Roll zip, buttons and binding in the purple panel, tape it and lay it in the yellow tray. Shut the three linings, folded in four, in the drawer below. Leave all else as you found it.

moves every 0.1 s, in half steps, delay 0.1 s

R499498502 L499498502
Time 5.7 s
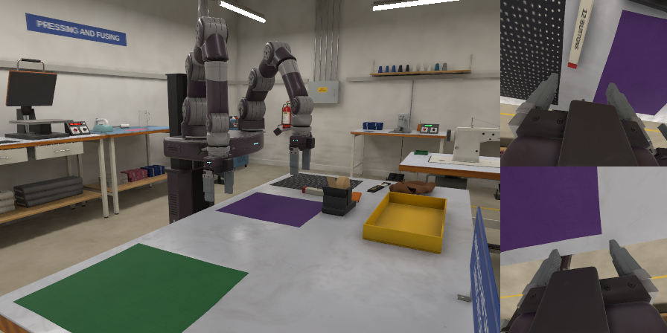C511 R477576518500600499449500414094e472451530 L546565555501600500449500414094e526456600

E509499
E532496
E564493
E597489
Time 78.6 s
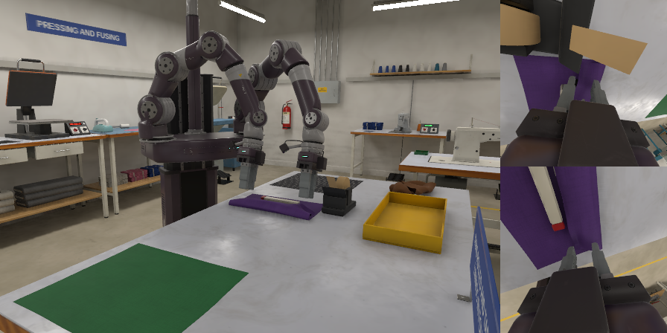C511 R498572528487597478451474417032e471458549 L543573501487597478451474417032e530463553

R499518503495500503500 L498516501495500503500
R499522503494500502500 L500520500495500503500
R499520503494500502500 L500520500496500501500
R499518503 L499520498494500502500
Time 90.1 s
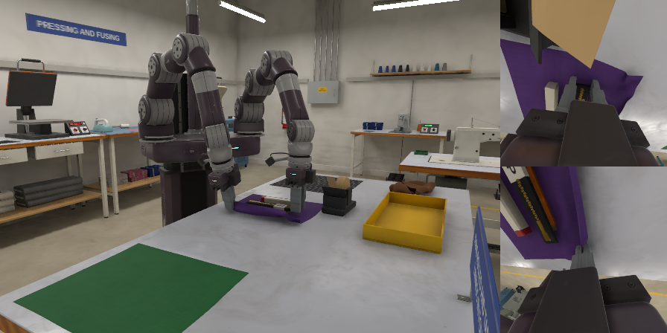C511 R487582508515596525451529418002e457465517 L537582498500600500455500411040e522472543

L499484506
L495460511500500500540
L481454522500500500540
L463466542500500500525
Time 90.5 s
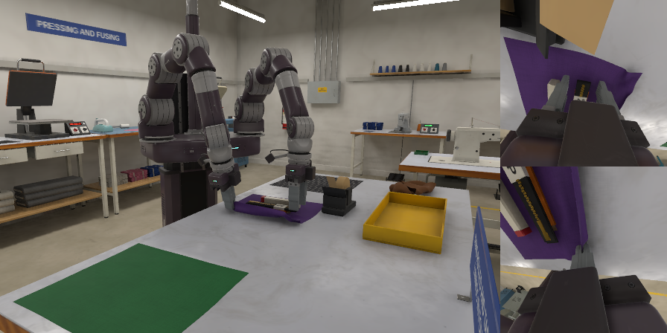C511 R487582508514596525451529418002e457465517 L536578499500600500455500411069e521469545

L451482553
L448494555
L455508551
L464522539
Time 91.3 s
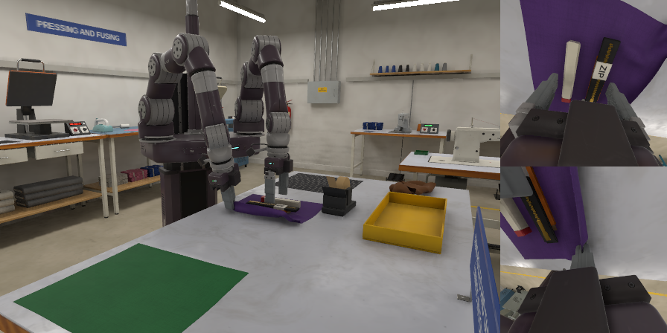C511 R487582508515596525451529418002e457465517 L522577514500600500455500411094e514460550

hold
L498502501
L497508499
L499512498
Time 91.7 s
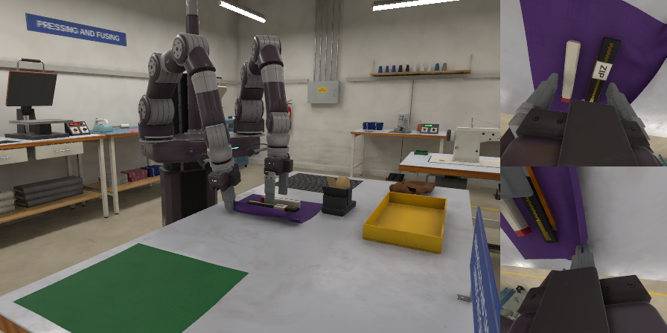C511 R487582508515596525451529417002e457465517 L522577514500600500455500411094e514460550

L500514500
L499510498
L495506493
L494506495
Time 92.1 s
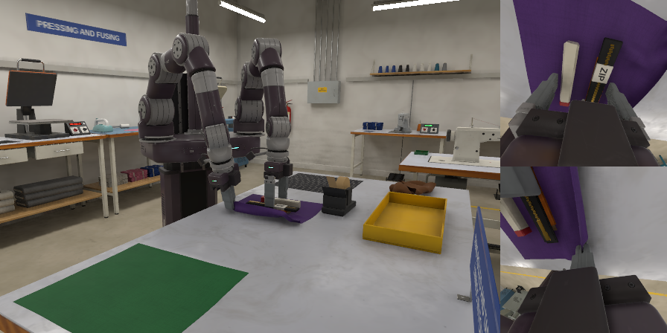C511 R487582508515596525451529418002e457465517 L522580514500600500455500411094e514462548

L496510498
L497512499
L498514501
L499510503
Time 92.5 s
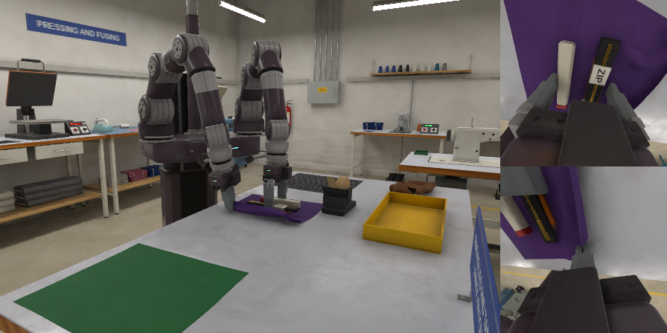C511 R487582508515596525451529418002e457465517 L521583513500600500455500411094e514464547

hold
hold
L498498501499500498497
hold
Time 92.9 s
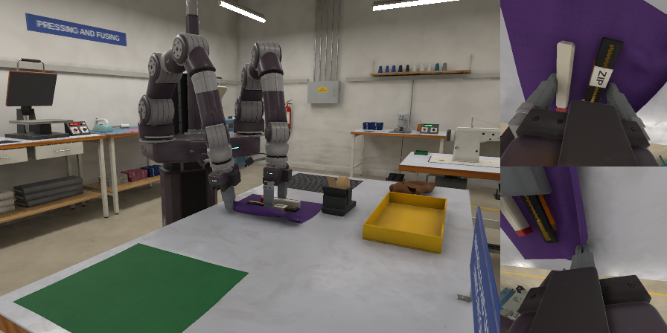C511 R487582508515596525451529418002e457465517 L521584513500600500455500411094e514465546

L499498503500500500497
hold
L501498502500500500497
hold
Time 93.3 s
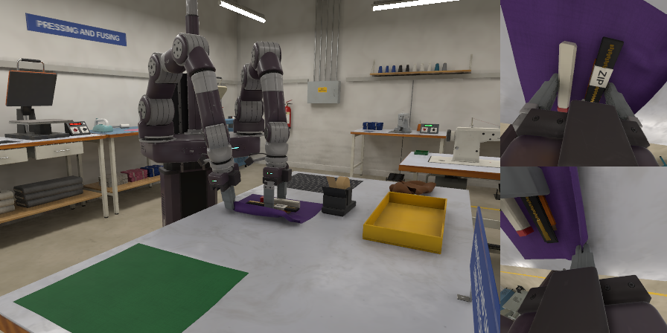C511 R487582508515596525451529418002e457465517 L521584513500600500455500411085e514465546

L501498504500500500497
hold
L499500503500500500497
L499500503
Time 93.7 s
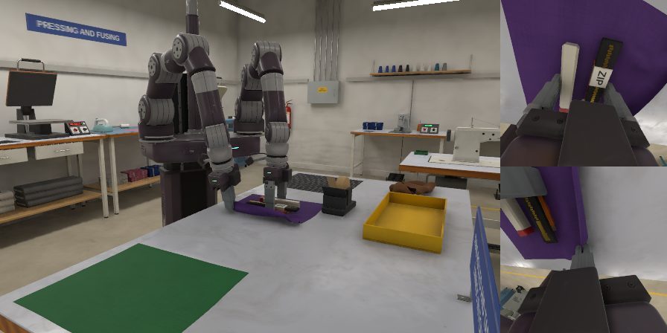C511 R487582508515596525451529418002e457465517 L521584513500600500455500411079e514465546

L499498503500500500497
hold
L499498503500500500497
hold
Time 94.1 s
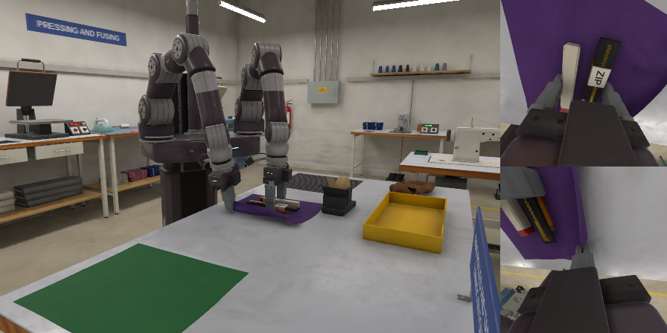C511 R487582508515596525451529418002e457465517 L521584513500600500455500411073e514465546

L500498500500500500497
hold
L499498503500500500497
hold
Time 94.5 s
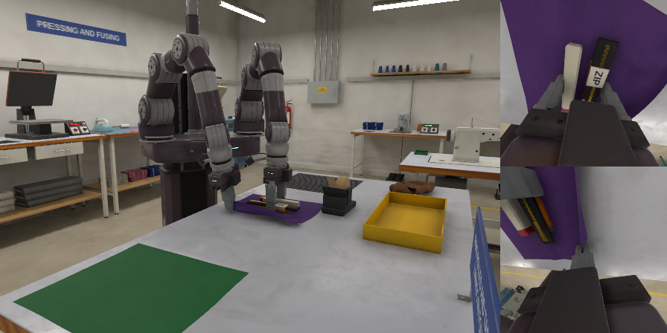C511 R487582508515596525451529418002e457465517 L521584513500600500455500411067e514465546

hold
L498500501499500498497
hold
L498498501500500500497
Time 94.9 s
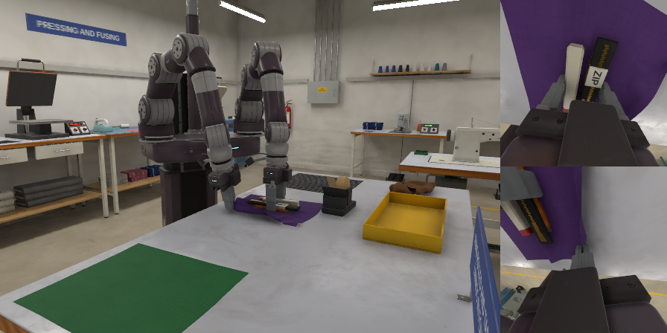C511 R487582508515596525451529418002e457465517 L521584513500600500455500411064e514465546

hold
L501498502500500500497
hold
L498498501500500500497
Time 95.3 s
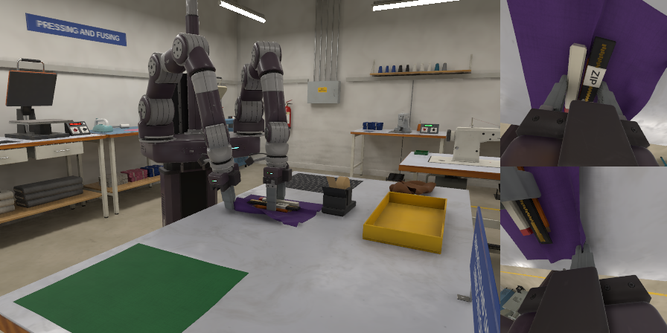C511 R487582508515596525451529418002e457465517 L521584513500600500455500411058e514465546

L498498501
hold
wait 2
L499498503498500501510
hold
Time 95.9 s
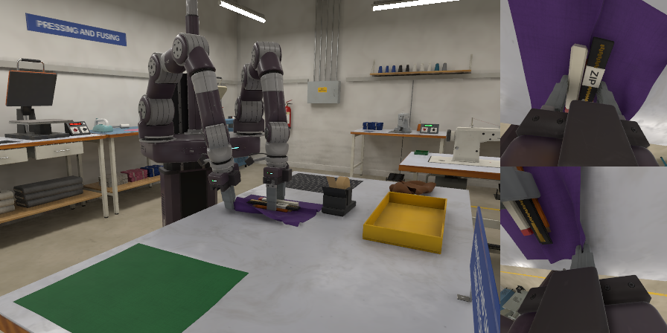C511 R487582508515596525451529418002e457465517 L521584513500600500455500411055e514465546

L498498501500500500500
hold
hold
L499484503
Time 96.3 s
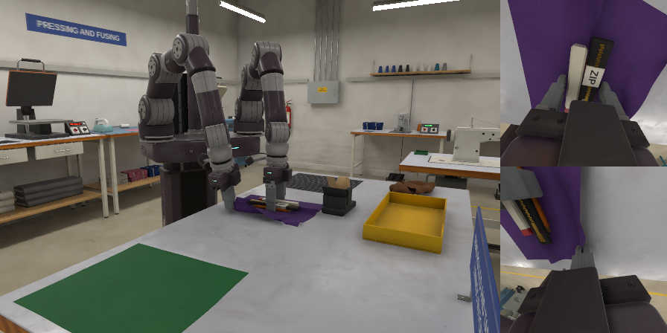C511 R487582508515596525451529418002e457465517 L521584513500600500455500411065e514465547

L501458502498500501500
L502446489497500502500
L506448474497500502468
L512460453497500502500
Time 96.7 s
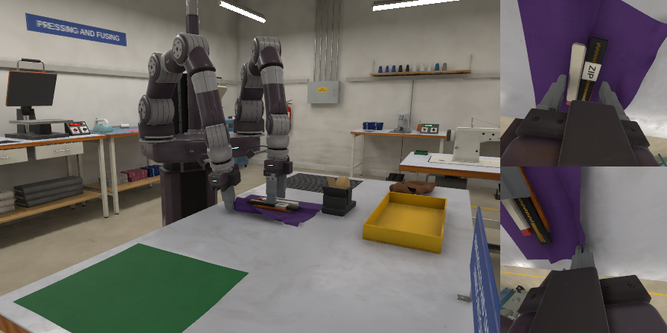C511 R487582508515596525451529418002e457465517 L522577512499600499455498411065e513460550

L515478437497502502500
R500500500 L518490427497502502500
L519494426496500501500
L517498430494500502500
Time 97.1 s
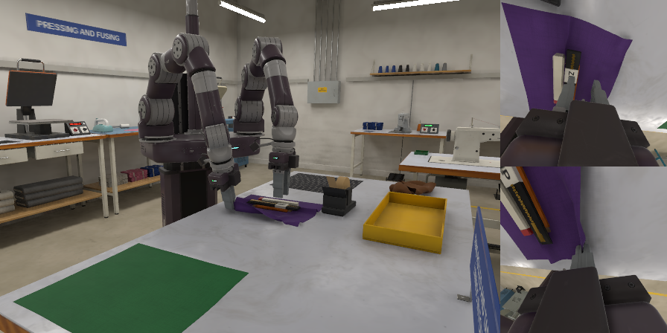C511 R487582508515596525451529418002e457465517 L525571499497600497454496411033e515462548

L515500434
L513506438496500501500
L507518447494500502500
L502520464
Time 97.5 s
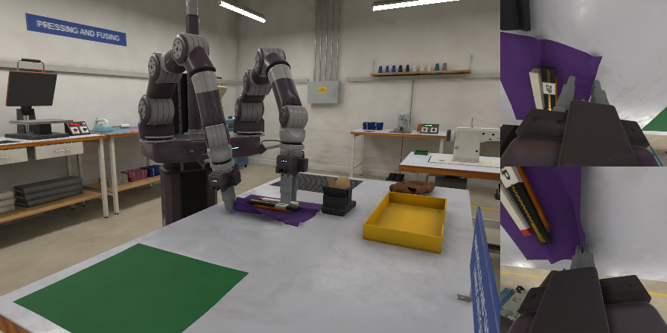C511 R487582508515596525451529417002e457465517 L529572484496600494454493411033e517472541

hold
hold
hold
hold
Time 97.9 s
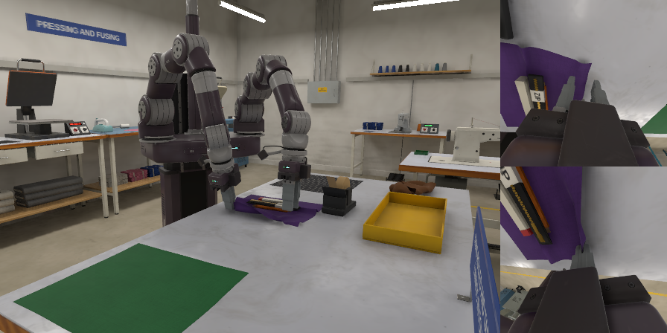C511 R487582508515596525451529418002e457465517 L529575479496600492454491412033e517476539

hold
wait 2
R498498501502500499500 L498498504500500500481
R498498501508500494500 L496496515502500499500
R498498501515500490500 L492496527505500497500
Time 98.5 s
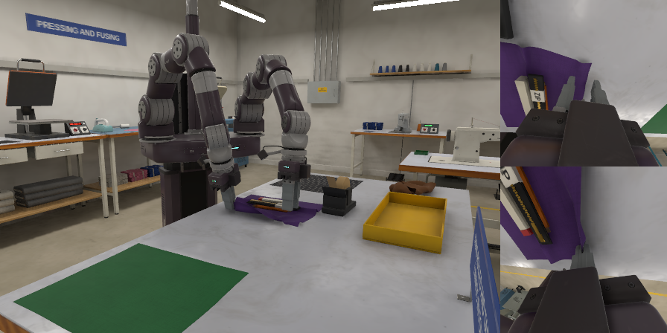C511 R487582508515596525452529418002e457465516 L529575479496600492454491412022e517476539

R498498501516500489500 L489496537507500495500
R498498501518500490500 L490496541508500497500
R500498500518500490500 L488496542508500497500
R500498500516500489500 L486496543507500495500
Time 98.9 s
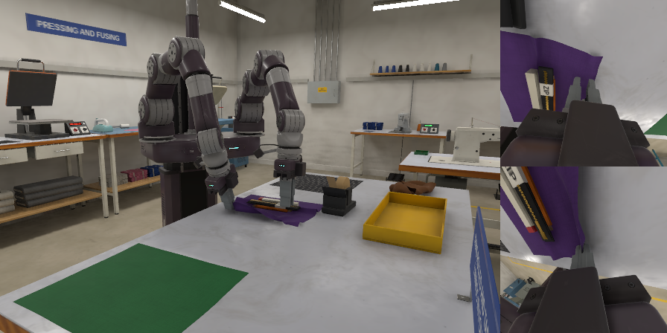C511 R486582507521591537454543422002e455468512 L527574486498600496454496411014e516472541

R498498501516500489500 L485500545508498494500
R497498499518502490500 L482502541509498496500
R499498498510500493500 L479506536508500497500
R499498503503500498500 L478510532508500497500
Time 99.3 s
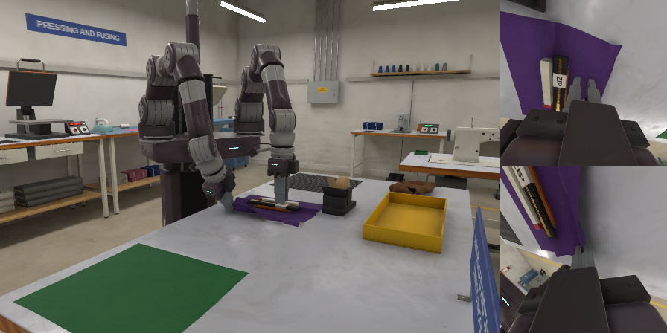C511 R486581507528583548458556429002e452473507 L524574495501600502455502411014e513468543

L478512528507500495500
R499498503 L479514522507500495500
L486516515
L495520506
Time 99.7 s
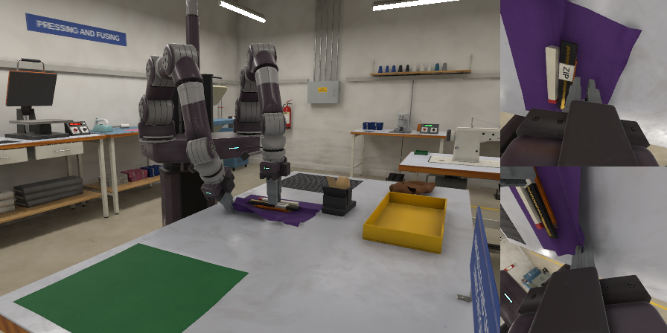C511 R486581507529582549458557429002e452473506 L519577501505600507455508411014e509467543

L501522502
L501520502
L499520503
L498518501
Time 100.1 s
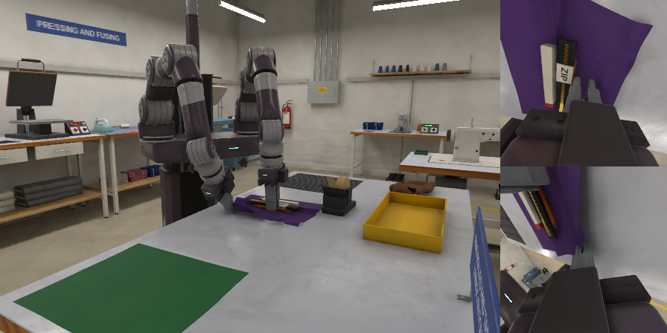C511 R486582507529582549458557429002e452473506 L518582501505600508455509411014e509471541

L500510500
hold
hold
hold
R498498497 L499502498
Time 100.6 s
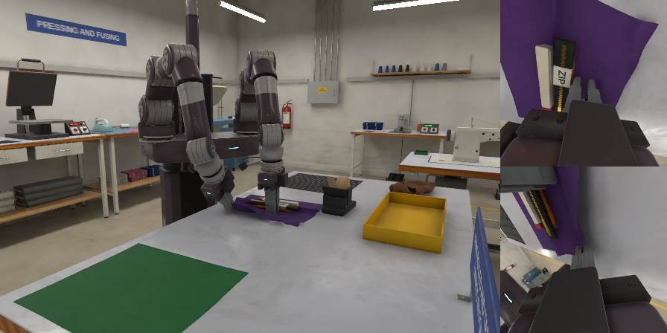C511 R486581507529582549458557429002e452473506 L518585501505600507455509411014e509472541

R494498492 L497500495500500500509
R493500490 L495500493
R493500490 L494500492500500500510
R493498490 L494500492
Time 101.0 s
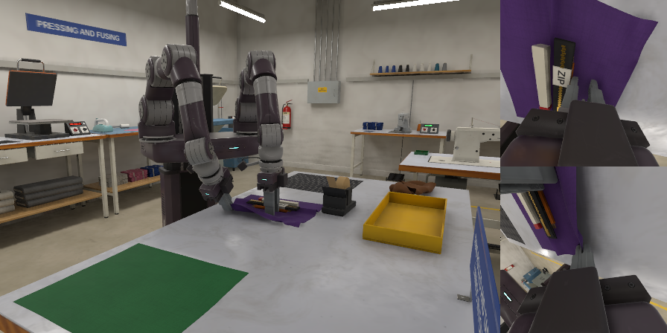C511 R485582505529582549458557429002e451474505 L518584500504600507455508411032e509473540

R494498492 L494500492500500500510
R494498492
R493498490
hold
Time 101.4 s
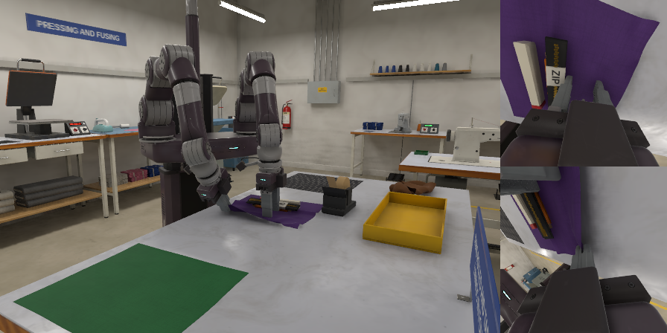C511 R484582503529582549458557429002e450474504 L517584498504600507455508411042e508474539

hold
hold
hold
L499474498498502501500
L500452490497504502489
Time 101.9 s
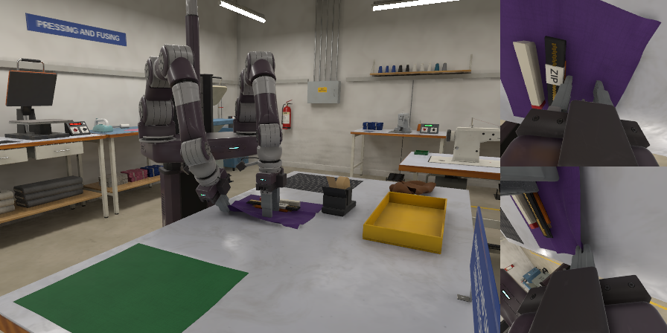C511 R483582502529582549458557429002e450474504 L517584498504600507455508411043e508474540

L509454467495504503500
L517472447493504505500
L524488433493504505500
L524498430493504505500
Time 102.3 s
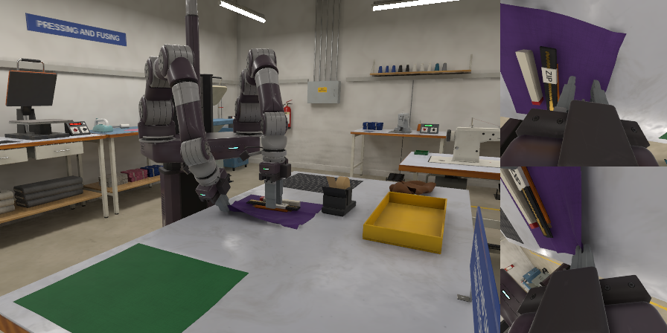C511 R483581502529582549458557429002e450474504 L519576489502600503452503412032e510471540

L521508439492504503500
L516516453492504503500
L507512475
hold
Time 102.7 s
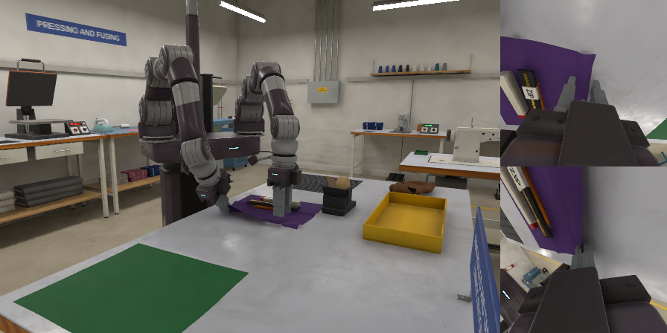C511 R483582502529582549458557429002e450474504 L523578477499600499449499414032e513482536

hold
hold
L503482522500498500500
L507468542500496500500
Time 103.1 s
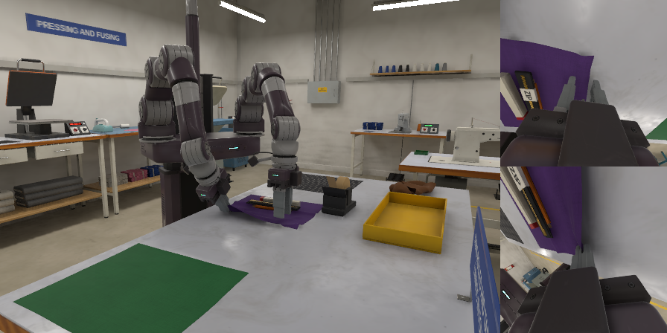C511 R483582502529582549458557429002e450474504 L523578477499600499449498414032e513483535

R499498503 L506472559500494500500
L506484571502494499500
L507494578502494499500
L507498580502494499500
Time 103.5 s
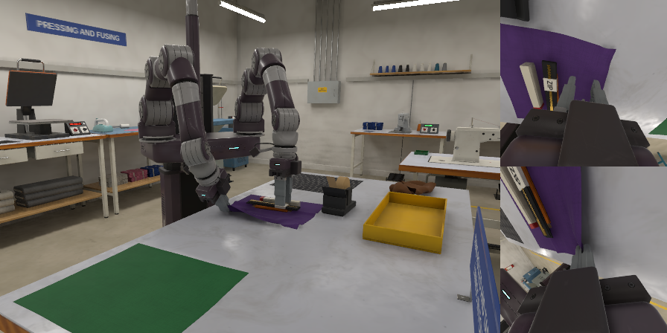C511 R483582502529582549458557429002e449474504 L525573490500600498453498412032e514471541

L505498581503494501500
L506498583503492501500
L506500579502492499500
L504502573502494499500
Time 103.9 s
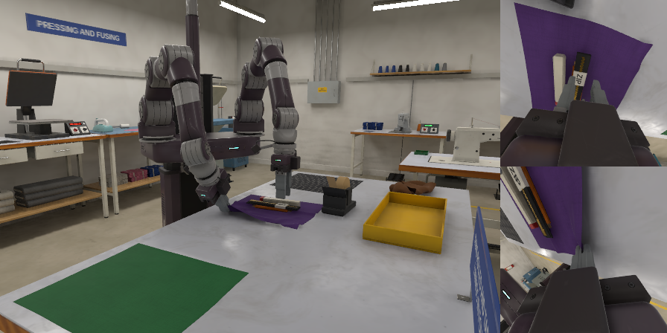C511 R483582502529582549458557429002e449474503 L526573507500600499458499409032e515462549

L505514560503496501500
L503524544503496501500
L503518525502496499500
hold
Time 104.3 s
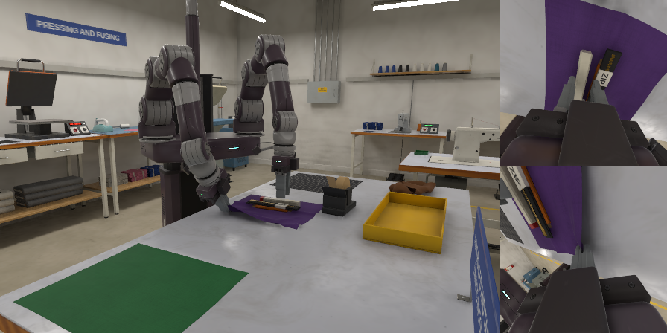C511 R483582502529582549458557429002e450474504 L527577518500600500461500408032e517459553

hold
hold
hold
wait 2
L499508503
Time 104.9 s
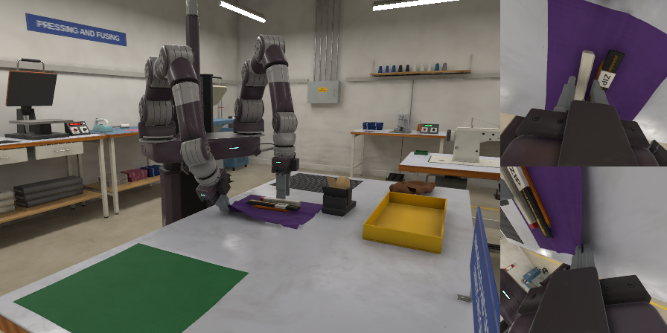C511 R483582502529582549458557429002e450474504 L527577518500600500461500408032e517459553

L501518504
L501522504
L501520504
L499512503
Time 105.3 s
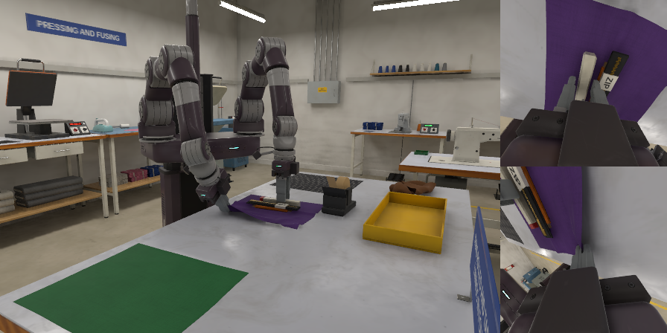C511 R483582502529582549458557429002e450474504 L528581519500600500461500408032e518461551

hold
hold
L501498502500500500497
hold
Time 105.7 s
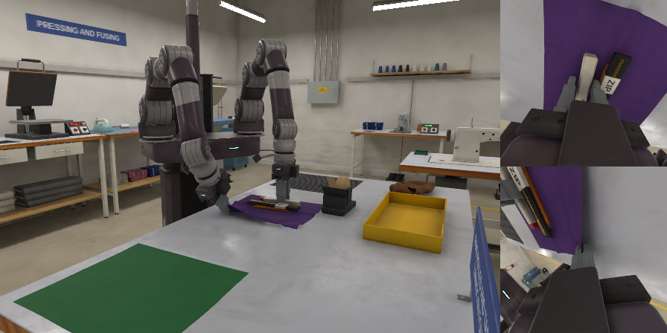C511 R483582502529582549458557429002e450474504 L528582519500600500461500408032e518463551

L499498503500500500497
L498498501
L498498501500500500497
hold
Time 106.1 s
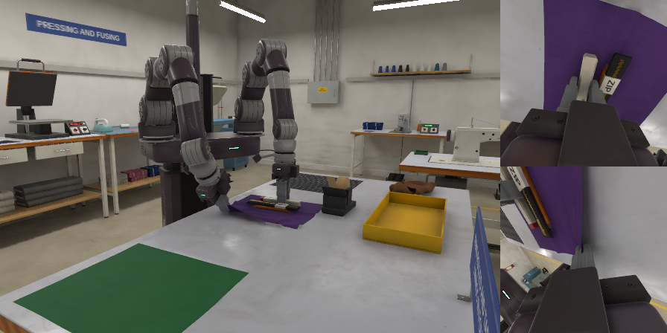C511 R483582502529582549458557429002e450474504 L528582519500600500461500408022e518463551

L499498503500500500497
hold
L499498503500500500497
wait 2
L500490500500500500497
L500480500
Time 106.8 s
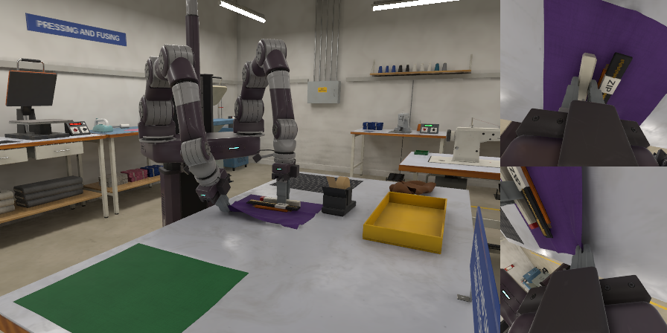C511 R483582502529582549458557429002e450474504 L528582519500600500461500408021e518463551

L499474503500502500500
L498474501
L495474496500504500500
L489478491500506500500
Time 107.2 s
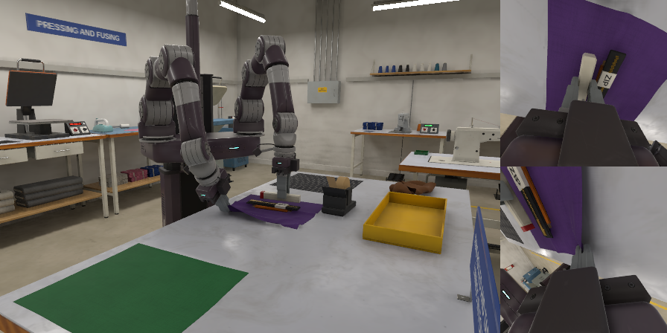C511 R483582502529582549458557429002e450474504 L528577519500600500460500408021e517459553

L486486483500506500500
L484492480500506500500
L482496478498506501500
L482500478500506500500
